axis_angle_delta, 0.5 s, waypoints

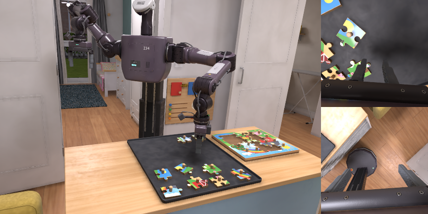R 368 -248 384, 0 0 -100, 0 -100 0, 110. L 487 423 81, 0 0 -100, -99 -14 0, 36. Base. Camera 1464 525 547, -92 -27 -28, -29 95 5

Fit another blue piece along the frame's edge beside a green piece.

right position: 0.0 -0.1 0.0
left position: 7.5 -4.5 -2.2; rotation: 0.11 -0.95 -0.28 0.2
base: 0.0 0.0 0.0
